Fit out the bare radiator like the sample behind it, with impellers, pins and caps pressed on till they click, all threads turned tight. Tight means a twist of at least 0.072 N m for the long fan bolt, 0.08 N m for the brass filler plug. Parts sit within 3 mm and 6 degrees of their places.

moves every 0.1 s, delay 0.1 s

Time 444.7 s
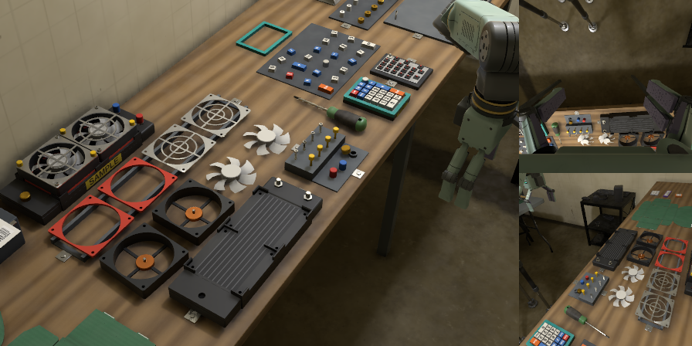C543 R580692450500600500440500420120e591669531

hold
B501501500
B502505500
B504510500
B507515500
B510519500
B511523501
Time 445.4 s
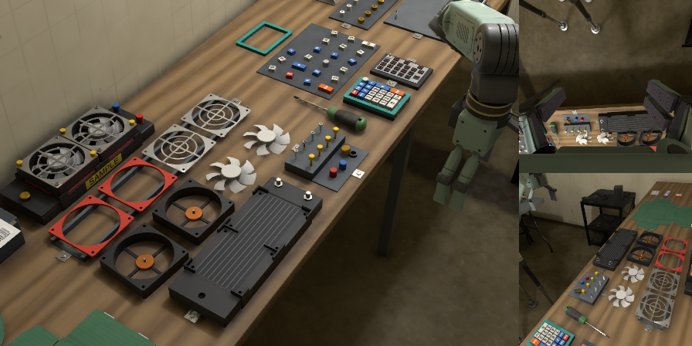C543 R575692447500600500440500420120e585669528

B513528501
B515531500
B517535500
B518537501
B519541501
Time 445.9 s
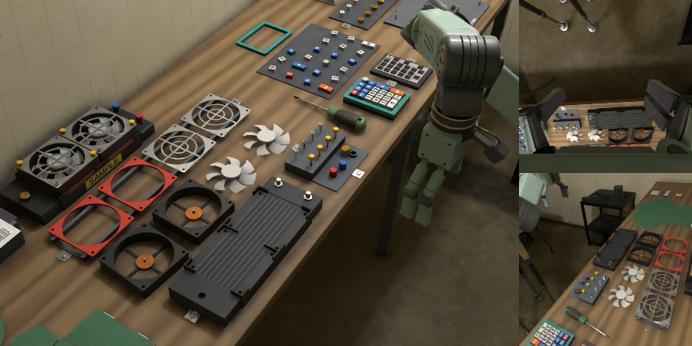C543 R560692439500600500440500420120e569669519

B520543501
B521544500
B521544500
B521545500
B521545501
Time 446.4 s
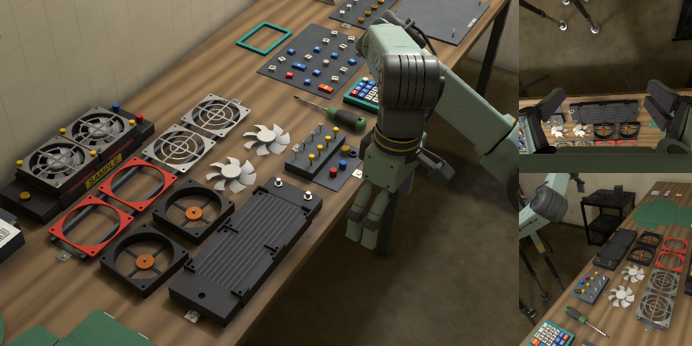C543 R537692427500600500440500420120e546669507

B522545501
B521542501
B520541501
B518538501
B516536500
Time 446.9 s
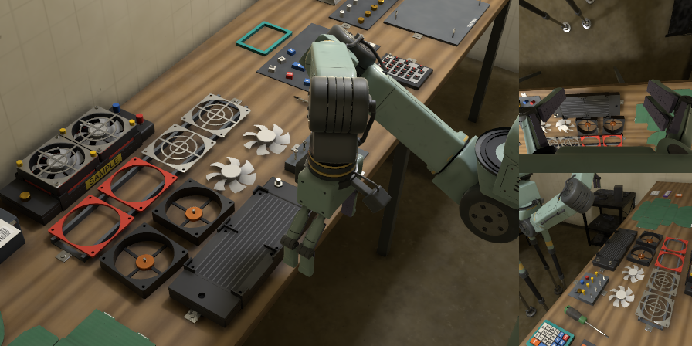C543 R515692415500600500440500420120e524669495

B515532500
B514529500
B512524501
B510521500
B508516500
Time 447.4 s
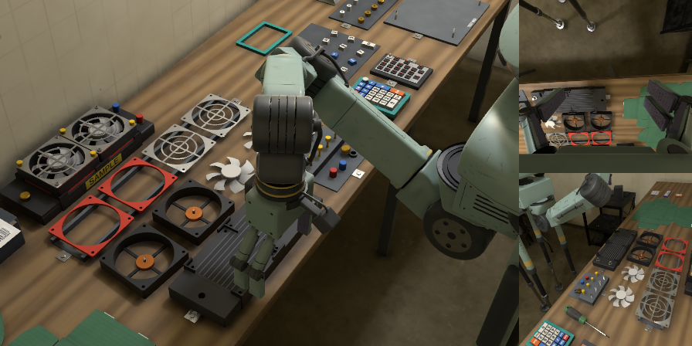C543 R501692408500600500440500420120e512669489

B505512500
B503507500
hold
hold
hold
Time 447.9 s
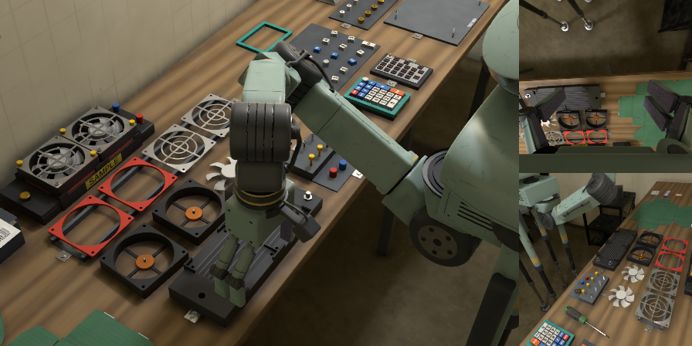C543 R495692405500600500440500420120e506669486

hold
hold
hold
R498506509
R495514519
R491522531e517509531
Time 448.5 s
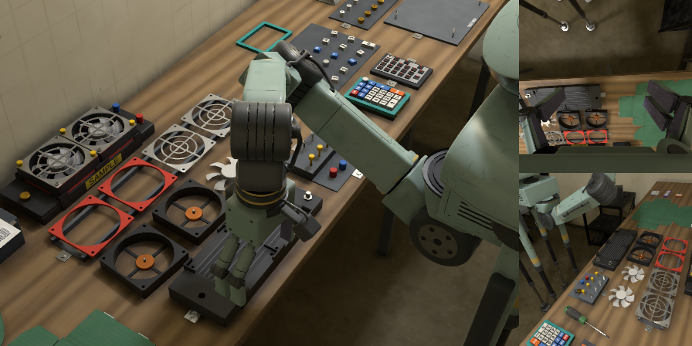C543 R495694407500600500440500420120e507672490

R490527537e522511536
R490529541e526513538
R489531542e528514537
R488531543e533509535
R488531543e534509532
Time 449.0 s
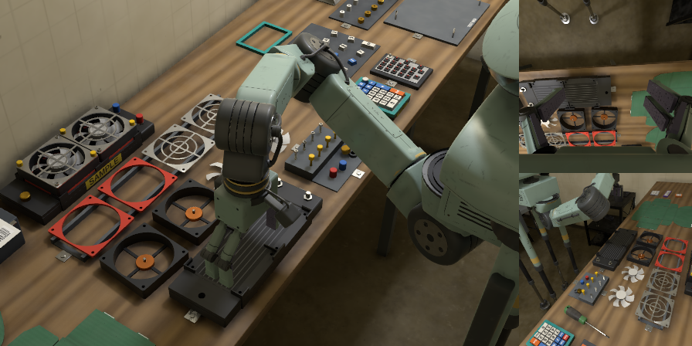C543 R490709428500600500440500420120e521678509

R489530542e530513527
R488531543e532509524
R488531543e531510522
R489529542
R489529540e525512516
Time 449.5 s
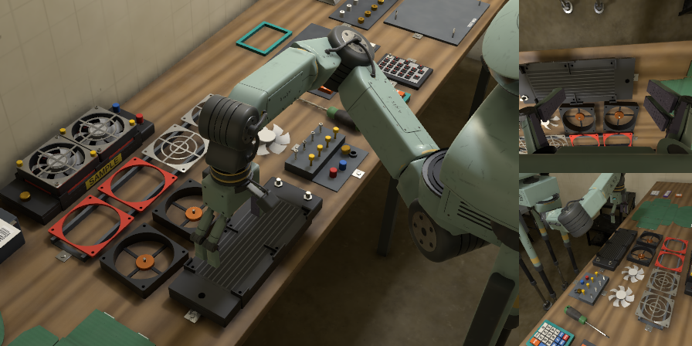C543 R484724448501600500440500420120e535682520

R490526536e525503512
R493518526e517501507
R495512517
R498506508
hold
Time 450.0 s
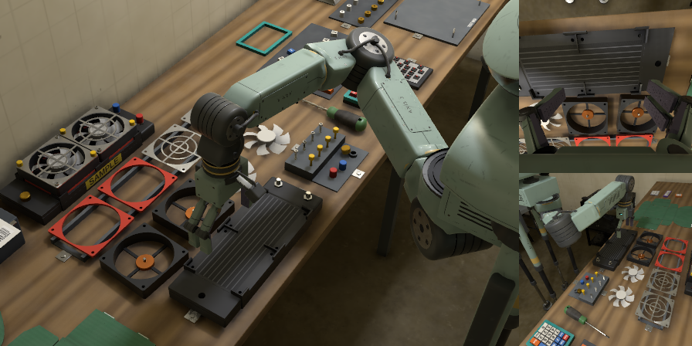C543 R479736464501600500440500420120e545687526

hold
hold
R500500500
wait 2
R492500502500507500460
R482501503500514500460
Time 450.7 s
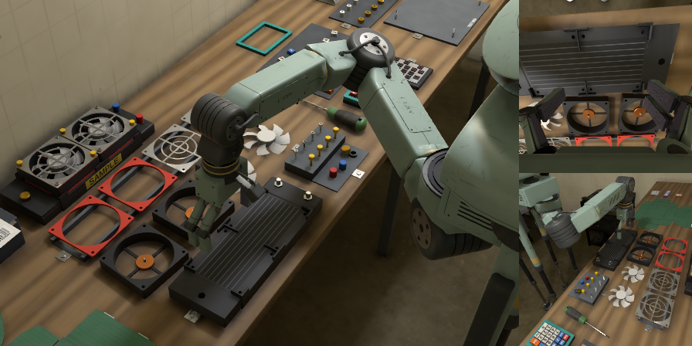C543 R479736465500600500440500420120e544687525

R471502505500522500460
R462503506500529500460
R454503508500537501460
R449503509500541501460
R446503510500543501460
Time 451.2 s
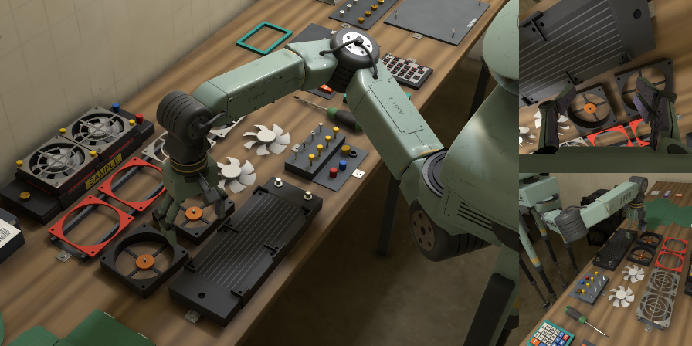C543 R461737468500600500409500460084e532684519

R445504510500543501460
R445504510501543501460
R448504509501542501460
R455507507500536501463
R462511506500530501500
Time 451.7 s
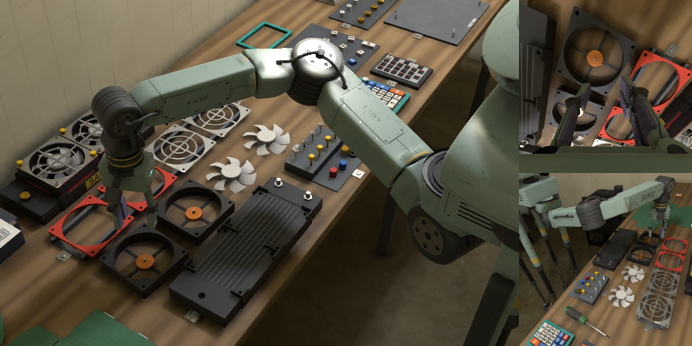C543 R433739473501600500406501534039e515684506

R477517504500518501500
R490519502501508501500
R498515501
R500508500
R500502500500500501500
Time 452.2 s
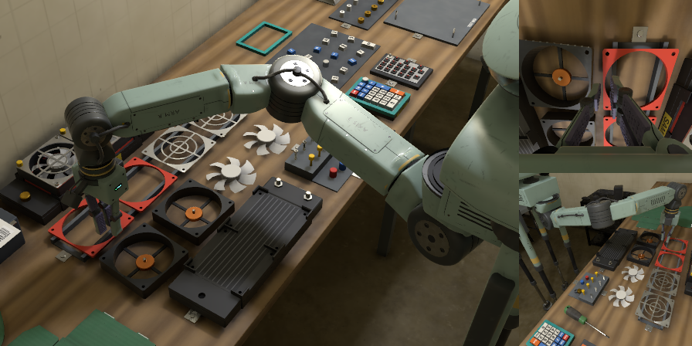C543 R425747474501600500416500555015e510688503

hold
hold
hold
hold
R500504500
R500508500
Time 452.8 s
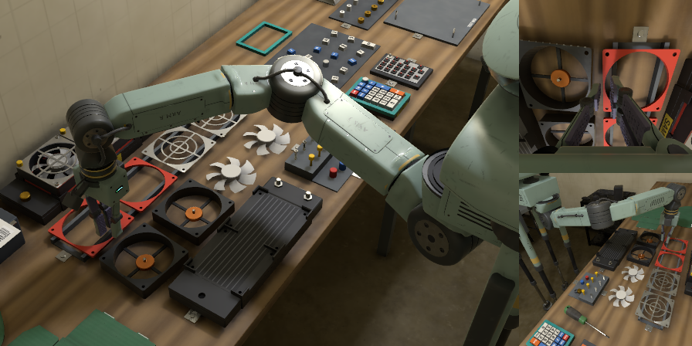C543 R425747474500600500416500555015e511688503

R500509500
R500507500
R500505500
hold
hold
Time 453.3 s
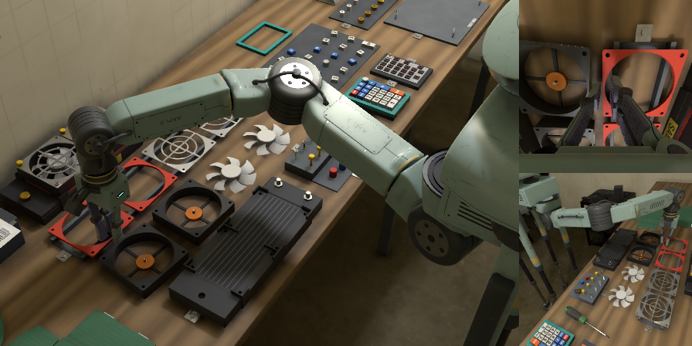C543 R425751475500600500416500555015e510689504

R500500500500500500485
hold
hold
hold
hold
hold
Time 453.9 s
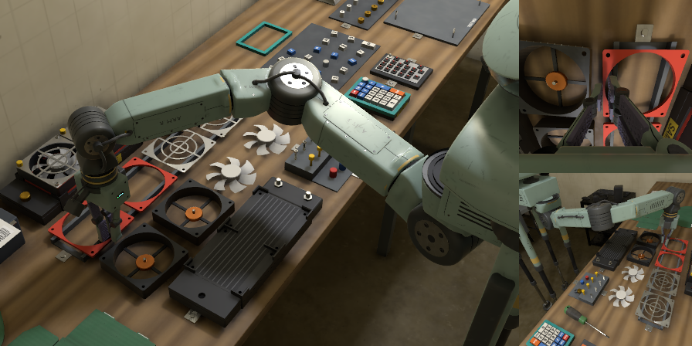C543 R425751475500600500416500555008e510689504

hold
hold
hold
hold
R500497500
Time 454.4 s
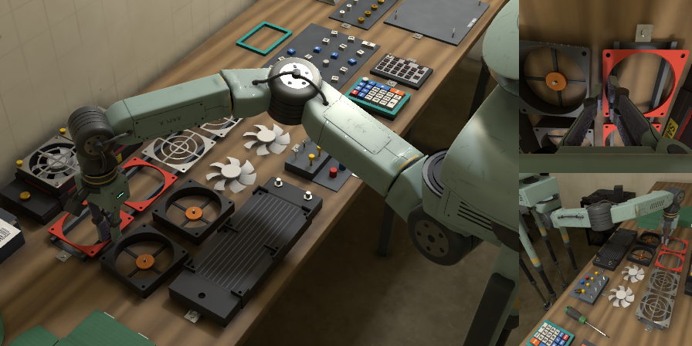C543 R425751475500600500416500555007e510689504

R500493500
R500484500
R502475499
R511467496
R523466492
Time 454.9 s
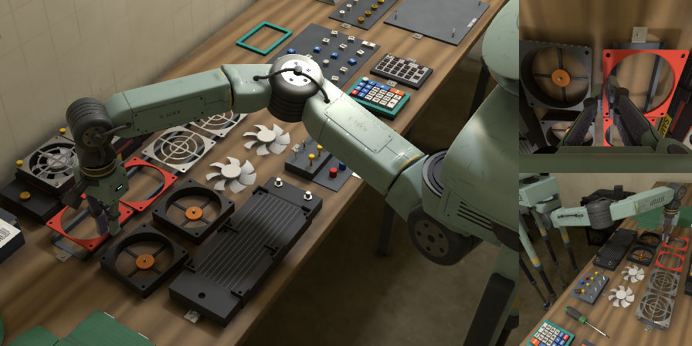C543 R426743474500600500416500555007e512685503

R537476487
R546491484500500500500
R551499482e531497524
R553500481500500500500e528505523
R553501481
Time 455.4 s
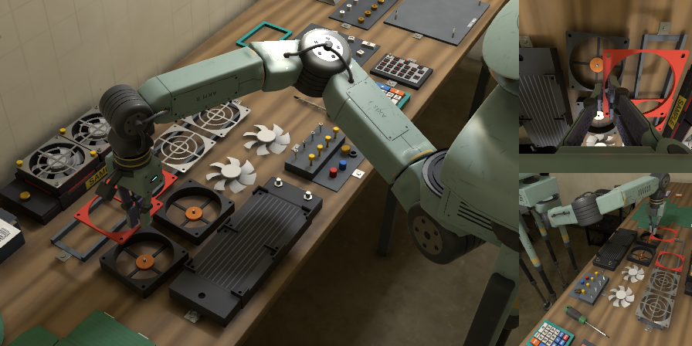C543 R447735467498600501416498555007e527679514

R552501482
R552500482500500499500
R553501481e523504514
R552501481500500500500e518513514
R551501482e518509512
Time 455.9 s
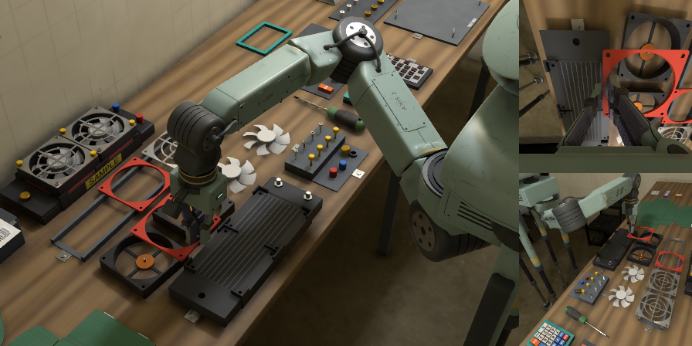C543 R475735457497600502416496554007e540680521

R548504483500500500500
R543509484
R527516490
R512519495
R504515498
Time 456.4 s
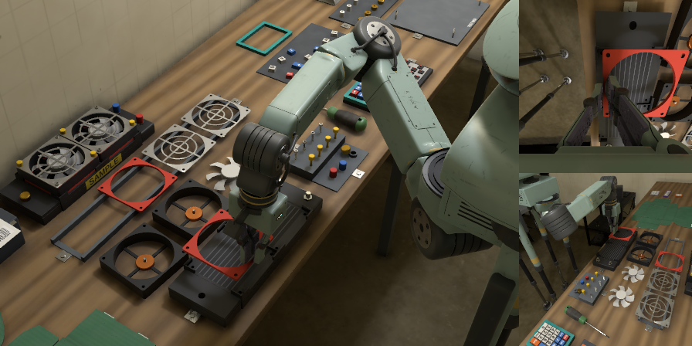C543 R495739450496600502416496554007e546681524

R501508499
hold
hold
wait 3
R500503501
R500505501
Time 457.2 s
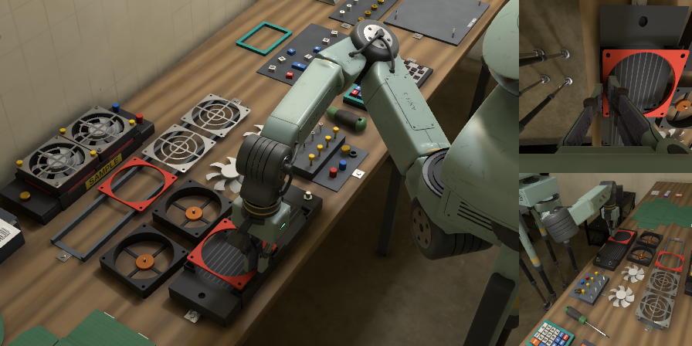C543 R495743449497600502416496555007e546682524

R500505501
R500504500
R501502499
R502501498
R501500499499500498500
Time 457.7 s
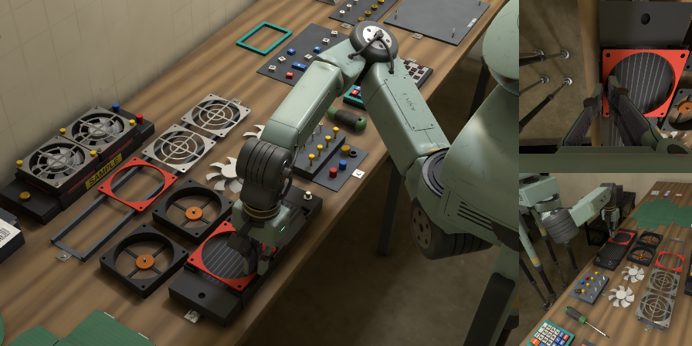C543 R495745450497600502416496555007e546683525

R500500500498500497500
R499500499
hold
R499502499500500500500
R500504499
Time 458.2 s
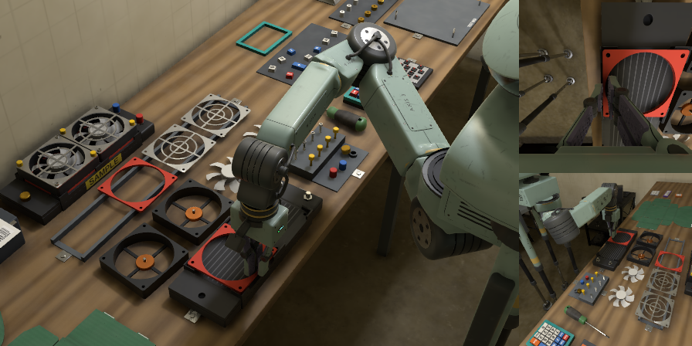C543 R495745449499600500416499554007e545684525

R500505500
R500504501
hold
R500501501500500500510
R500501501500500500508
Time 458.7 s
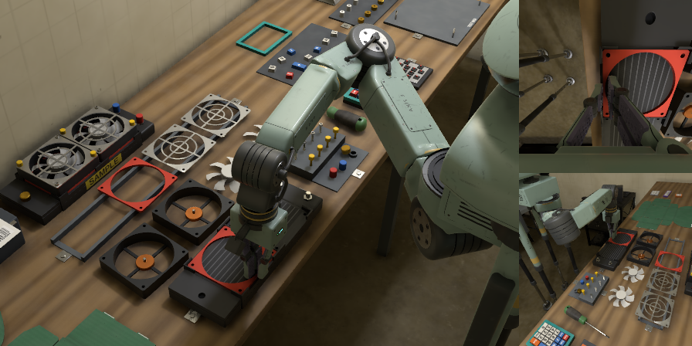C543 R495747449500600500416500554007e545685525

hold
hold
hold
hold
R500497500
R499492500
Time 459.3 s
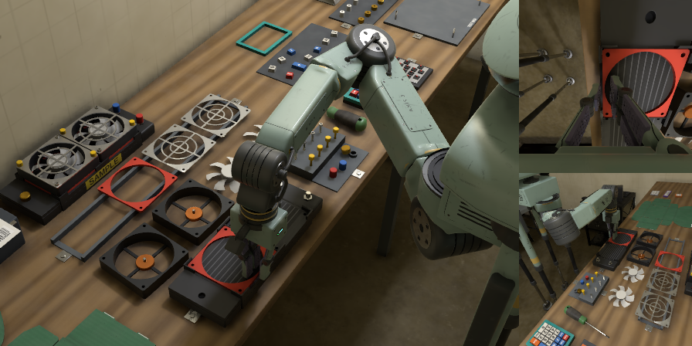C543 R495746449500600500416500554015e545685525

R496484503
R491480509
R480485522
R468494535
R461499541
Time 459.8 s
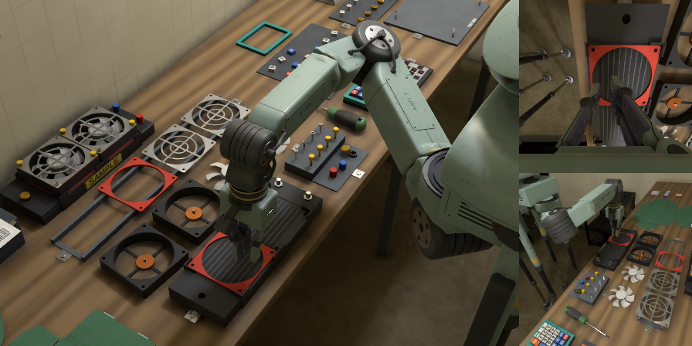C543 R487739458500600500416500554015e547684525

R460500542
R460500542
R461500542
R460500543
R459500543
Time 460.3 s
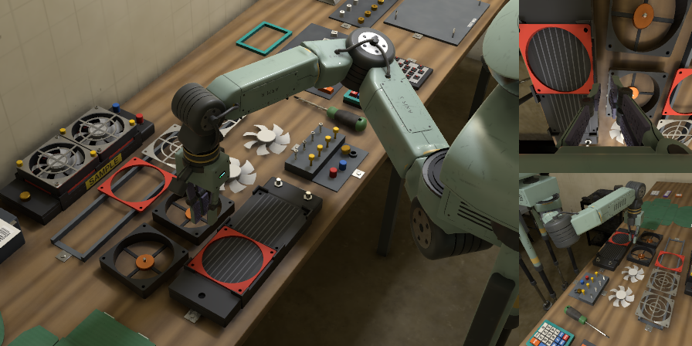C543 R466739480500600499416501554015e544688526

R460501542
R461501541
R463504538
R466508534
R477516523
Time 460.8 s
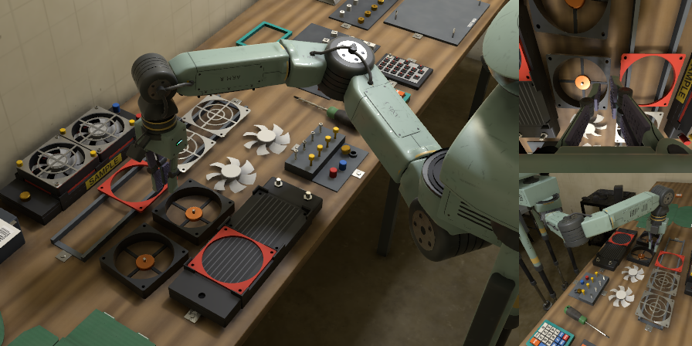C543 R447741501500600499416501555015e534691522

R489520511
R496515503
R499507500
R500503499
hold
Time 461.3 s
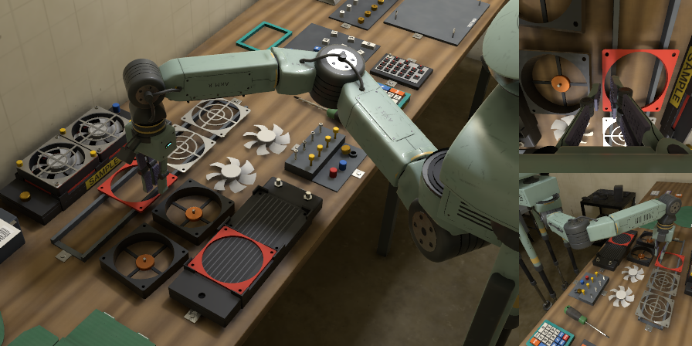C543 R444747504500600500416500554015e532694522

hold
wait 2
R500504500
R500508500
R500509500
R500507500
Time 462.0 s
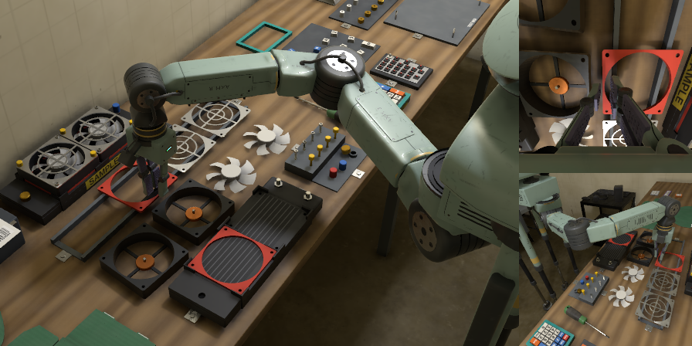C543 R444750504500600500416500554015e532695522

R501504500
R501502500
R500501500
hold
R500500500500500500484
hold
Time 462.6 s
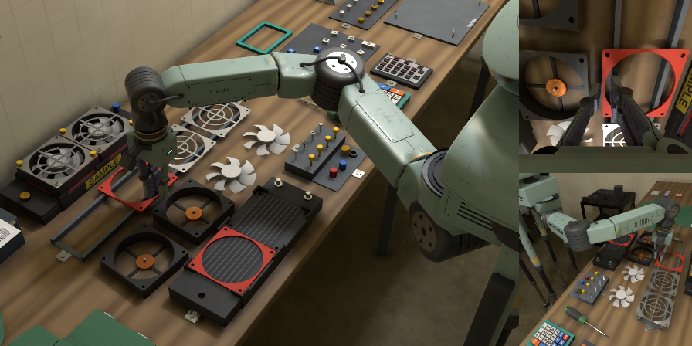C543 R444751504500600500416500554015e533696522

hold
hold
hold
hold
hold
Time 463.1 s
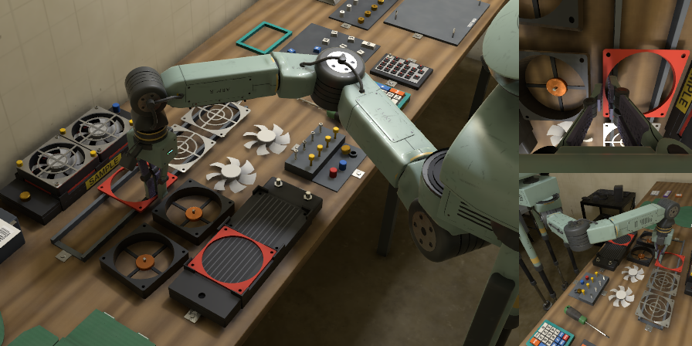C543 R444751504500600500416500554008e533696522

hold
hold
hold
R500497499
R500493499
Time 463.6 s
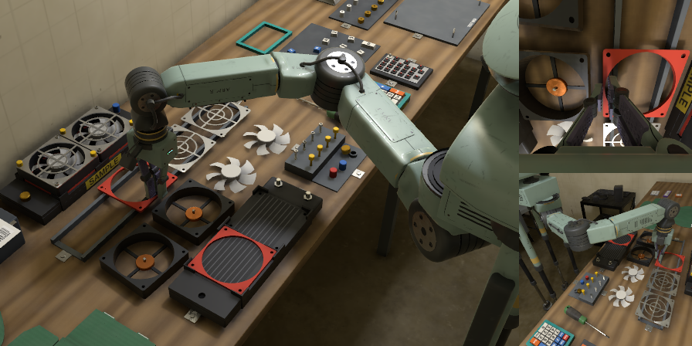C543 R444751504500600500416500555007e533696522

R500484500
R501475500
R509467496
R520464491
R535476486
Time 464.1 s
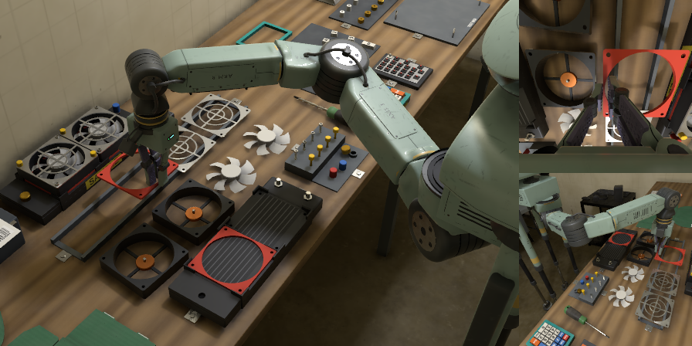C543 R448737502499600500416499554007e536689522

R545490482500500500500e535496514
R551499479
R551501478
R551501479500500499500
R551500479500500500500
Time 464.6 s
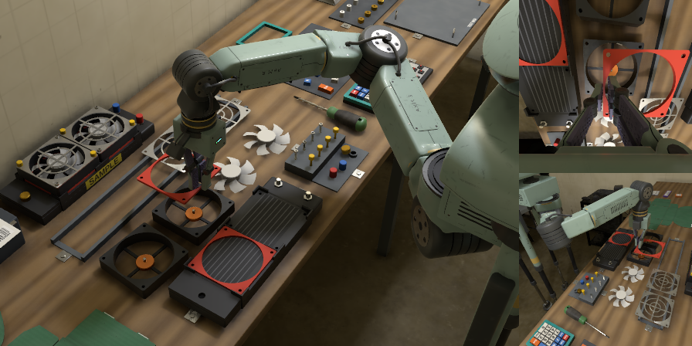C543 R473734491498600502416498554007e555687529

R550500479
R551501478
R550501478500500500500
R550501478
R546505481
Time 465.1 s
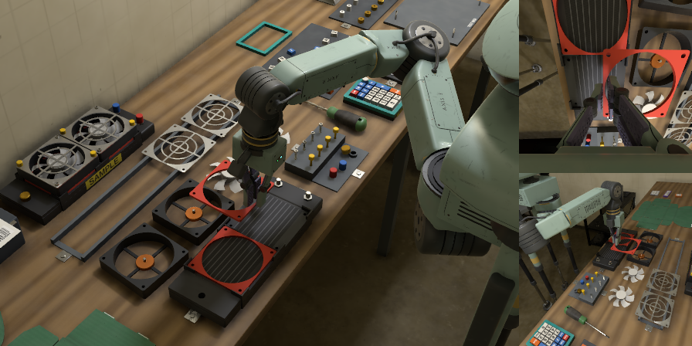C543 R499734480496600503416495554007e574686531

R541510483
R526516489
R512519494
R503515498
R501507500
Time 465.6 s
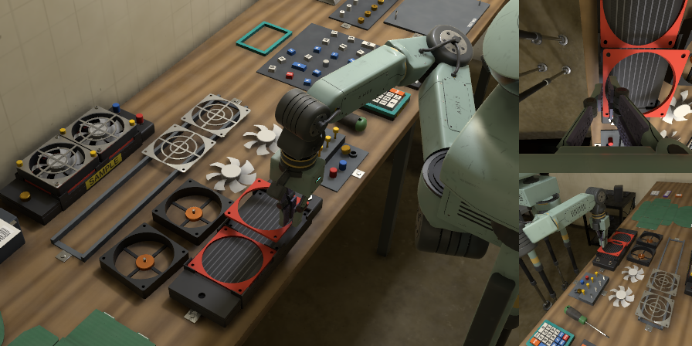C543 R512742475497600502416497554007e582689531

R500502500
hold
hold
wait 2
R500503500
R501505500
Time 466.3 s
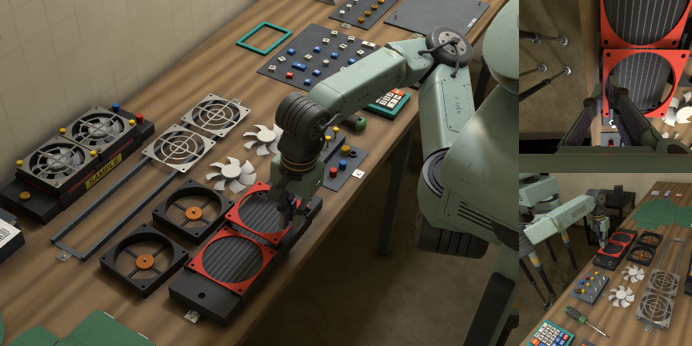C543 R512743475497600502416497554007e582690531

R501505500
R500504500500500501500
R500502499
R502501499
R501500499499500498500
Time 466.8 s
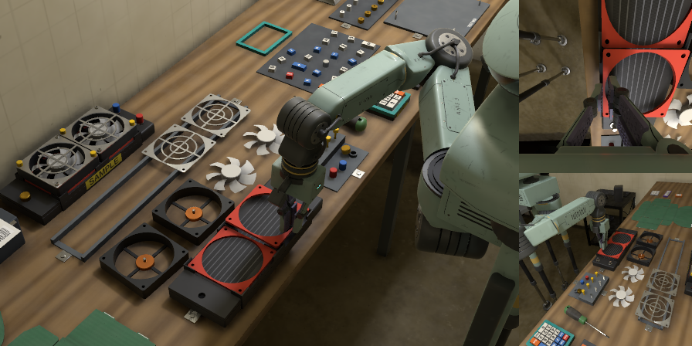C543 R512745475497600502416496554007e583691531

R500500500498500497500
R500500501
R501501502
R501502501500500499500
R501504501
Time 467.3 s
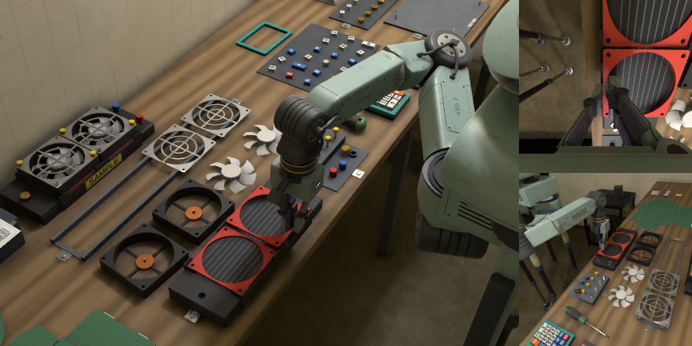C543 R512745475499600500416499554007e582691531

R500505500
R500506500
R499506501
R499503501499500501510
R500500500500500500508
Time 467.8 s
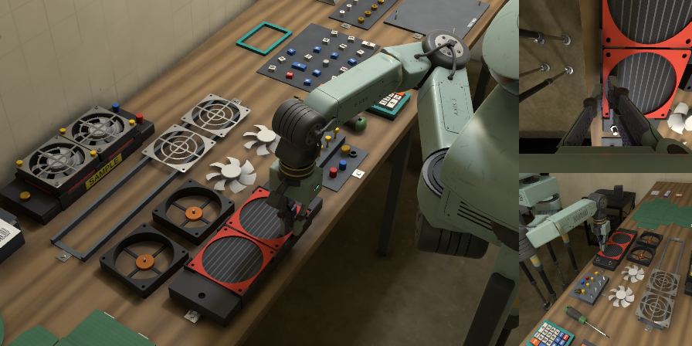C543 R512747475500600500416500554008e582692532

R500500500
hold
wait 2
R500497500
R499492500
R495484501
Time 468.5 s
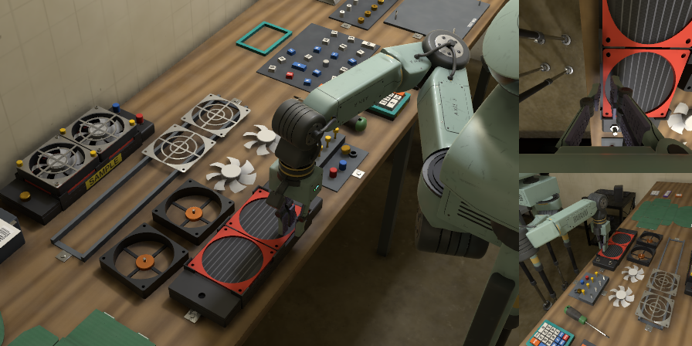C543 R512746475500600500416500554015e582691532

R488480503500501500500
R472486507
R455493511500502500500
R446498513500502500500
R446500514500503501500
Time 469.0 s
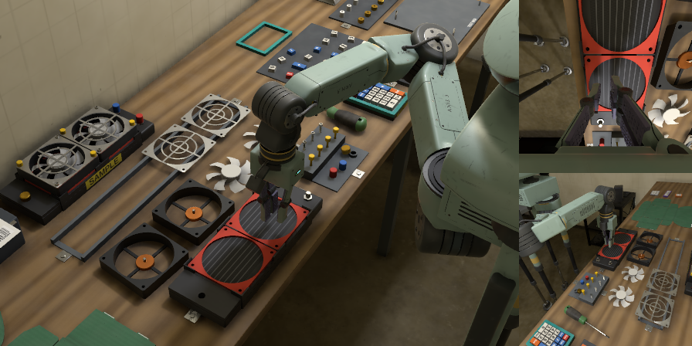C543 R498739479501600500417501556015e569687531

R446502514500503501500
R451505512
R466511508501501501500
R482517505501501501500
R494514502
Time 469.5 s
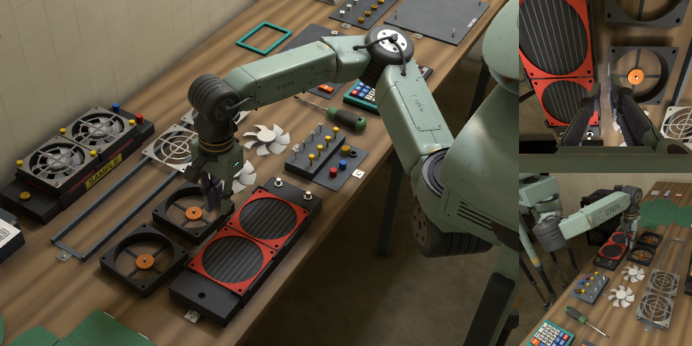C543 R475742484501600500419501558015e553689529

R498508501
R500503500
hold
hold
hold
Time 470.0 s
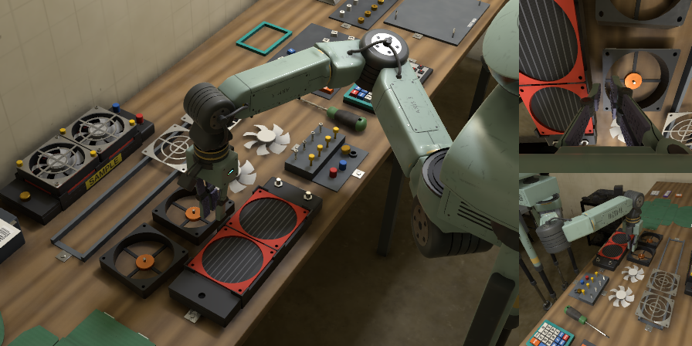C543 R474745485500600500419500559015e553690529

hold
R500507499
R500513499
R500515499
R500512500
R500508500
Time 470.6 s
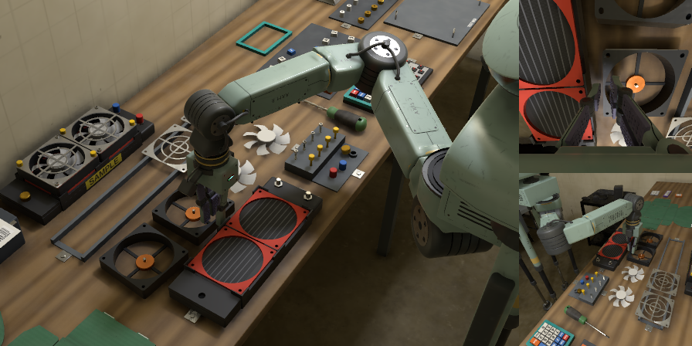C543 R474750484500600500419500559015e553691529

R500503500
R500501500
R500500500500500500484
hold
hold
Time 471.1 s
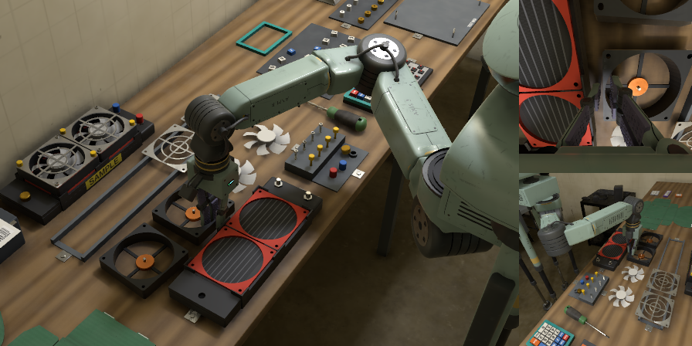C543 R474752484500600500419500559013e552692529

hold
hold
hold
hold
hold
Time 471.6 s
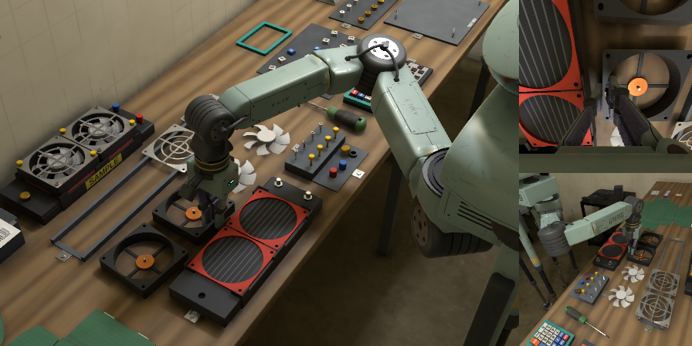C543 R474752484500600500419500559008e552692529

hold
hold
R500490500
R501480500
R504471499
